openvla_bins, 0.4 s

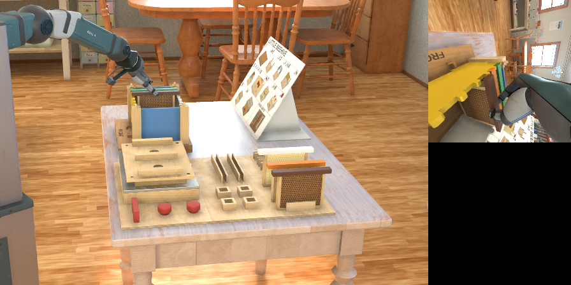R -197 -169 2152, 63 68 38, -21 -31 92, 7, tips 16 31 125, 15 61 126, 6 45 62. Base. Camera 804, 2 -93 -37

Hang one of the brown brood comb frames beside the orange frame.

128 132 130 129 129 127 0 128 128 128 128 128 128 128 128 128 128 128 128
